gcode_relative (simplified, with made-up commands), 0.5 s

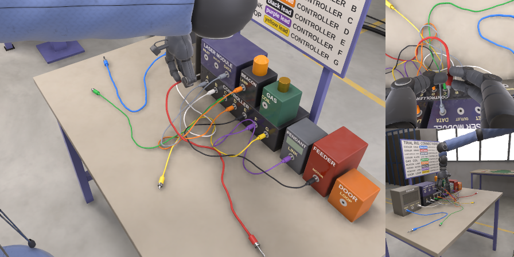R 771 -285 162, 8 -3 -100, 39 92 1, 5, tips 0 -16 159, 15 8 162, -15 15 160. Base. Camera 93 -925 874, 53 47 -70, 66 -75 0

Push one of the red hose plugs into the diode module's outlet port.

G91 G1 X62.4 Y6.2 Z-13.6 A0.0 B0.0 C8.8 S0.0
